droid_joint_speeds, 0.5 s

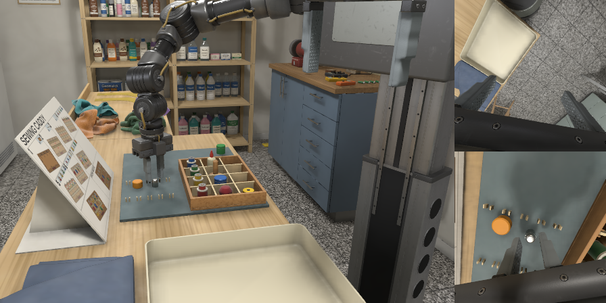R joints 72 54 -112 86 -53 -8 25, 456 -458 46, 0 0 -100, -99 -10 0, 30. L joints 126 27 -119 98 -75 30 156, 538 245 446, 0 0 -100, 0 100 0, 110. Torso joints 878. Base. Camera 928 524 505, -57 -75 -34, -80 60 1

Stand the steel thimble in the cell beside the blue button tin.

[-0.07, -0.04, 0.00, -0.10, 0.07, 0.01, -0.04, 0.73, 0.00, 0.00, 0.00, 0.00, 0.00, 0.00, 0.00, 0.00, 0.000, 0.000, 0.000, 0.000]
